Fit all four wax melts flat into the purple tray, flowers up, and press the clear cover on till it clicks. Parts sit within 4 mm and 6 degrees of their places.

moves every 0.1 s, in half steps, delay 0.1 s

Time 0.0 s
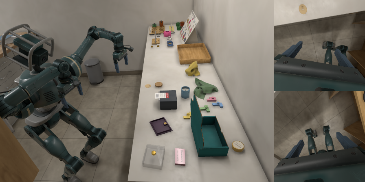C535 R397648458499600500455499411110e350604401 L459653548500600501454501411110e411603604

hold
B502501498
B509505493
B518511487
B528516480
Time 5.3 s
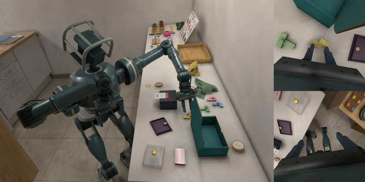C535 R455648416499600500423499437110e387607386 L559698470509594468404500474034e540628559

L503522493
L502514496
L501506498
hold
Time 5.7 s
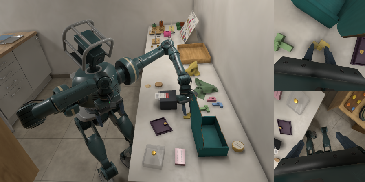C535 R455648416499600500423499437110e387607386 L560702469509594468404500474034e541627557

L500500500
L500500500502500501478
hold
hold
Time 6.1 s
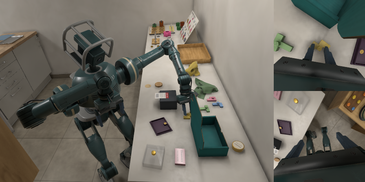C535 R455648416499600500423499437110e387607386 L560702469509594468404500474028e541626557

hold
hold
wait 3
L498496499
L492492499
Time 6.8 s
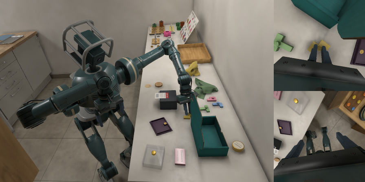C535 R455648416499600500423499437110e387607386 L560701469509594468404500474015e541626557

L479486493
L464482488
L446480483500504500500
L435478480500508500500
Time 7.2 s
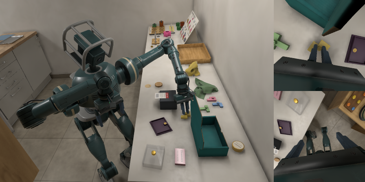C535 R455648416499600500423499437110e387607386 L554698467509594468403501474015e541625556

L439460479505516498500e498470479
L450442480509528495500
L460438482512544492500
L470442484515556491500
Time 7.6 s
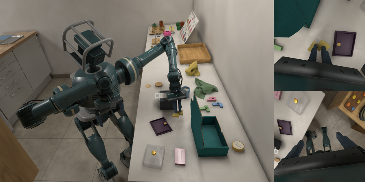C535 R455648416499600500423499437110e387607386 L541687463506596472400505495015e540616551

L473460486517564492500
L473482486518568493500
L473496486518572495500
L474500484514570498500
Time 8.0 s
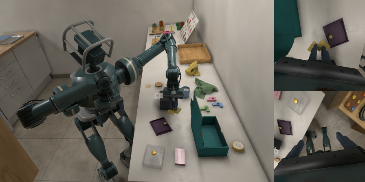C535 R455648416499600500423499437110e387607386 L536681460501598483408508539015e539610544

L474502484512570499500
L472502485511572500500
L472500485512574503500
L473500486511572505500
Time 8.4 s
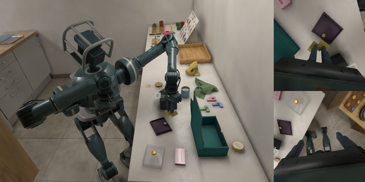C535 R455648416499600500423499437110e387607386 L529682457494600494442502581015e540608534

L473500486508570506500
L473500486507572510500
L473500486508572512500
L472502485507572514500
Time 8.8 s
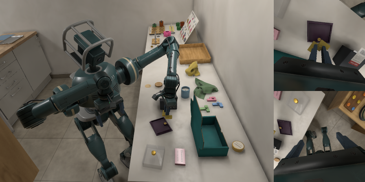C535 R455648416499600500423499437110e387607386 L523681453487599508498492600015e541609521

L472504485504570515500
L473508486503570517500
L475512487503568519500
L475516487500564520500
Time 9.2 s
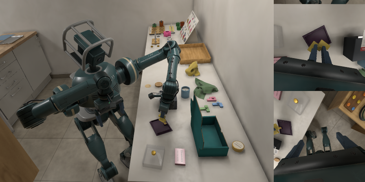C535 R455648416499600500423499437110e387607386 L517683450482596520549492587015e541613511

L479520488498552519500
L484520491500540515500
L492520494500526509500
L495520498500514504500
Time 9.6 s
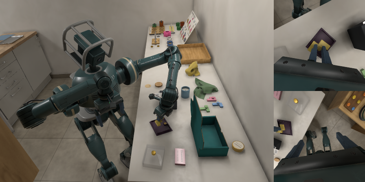C535 R455648416499600500423499437110e387607386 L514687448478594526575499567015e541617505

L498518499
L500516500
L500512500
L500508500
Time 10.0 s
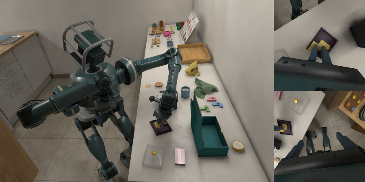C535 R455648416499600500423499437110e387607386 L513691448478594527576499565015e542619504

L500504500
L500502500
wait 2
L501502498
L503506497
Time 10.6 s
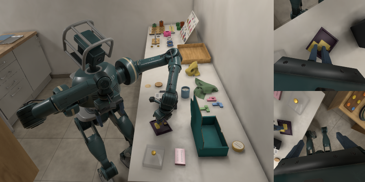C535 R455648416499600500423499437110e387607386 L513691448478594526576499565015e542619504

L503512497
L502516496501500498500
L502518496
L501520498
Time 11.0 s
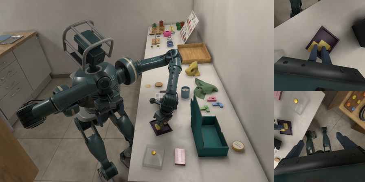C535 R455648416499600500423499437110e387607386 L514694447478594527576499565015e542620502

L501520503
L500518504
L499512502
L500504500498500499500
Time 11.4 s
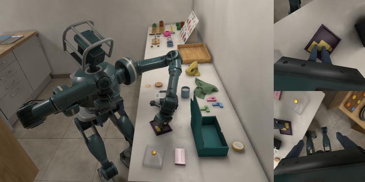C535 R455648416499600500423499437110e387607386 L514698448479594527576498565015e542622502

hold
hold
L500496500
L500492500
